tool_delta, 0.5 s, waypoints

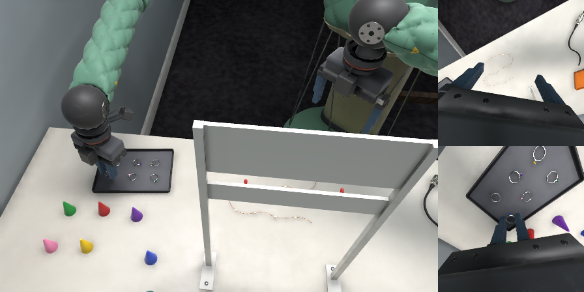R -271 704 474, -3 100 -5, 88 0 -48, 19. L 249 524 499, 0 100 0, 71 0 -70, 110. Camera 746, 0 79 62, 100 1 0

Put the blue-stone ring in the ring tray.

R501500505500500500494 L500500500500500500500
